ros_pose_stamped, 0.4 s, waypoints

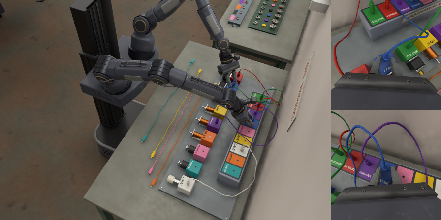R 793 -88 110, 59 26 -76, 41 -91 0, 28. L 635 136 82, 53 -37 -76, -58 -82 0, 28. Base. Camera 762 -991 1262, -26 54 -80, 90 43 0
right_pose: {position: {x: 0.7925, y: -0.0881, z: 0.1102}, orientation: {x: -0.918, y: -0.199, z: -0.336, w: 0.071}}
right_gripper: {position: 0.0282}
left_pose: {position: {x: 0.6346, y: 0.1360, z: 0.0817}, orientation: {x: 0.896, y: -0.283, z: 0.327, w: 0.106}}
left_gripper: {position: 0.0282}
base: {forward: 0.0000, left: 0.0000, turn_left: 0.000}

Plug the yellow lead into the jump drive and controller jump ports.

right_pose: {position: {x: 0.7695, y: -0.0995, z: 0.1570}, orientation: {x: -0.919, y: -0.205, z: -0.329, w: 0.066}}
left_pose: {position: {x: 0.6161, y: 0.1487, z: 0.1277}, orientation: {x: 0.896, y: -0.289, z: 0.321, w: 0.101}}
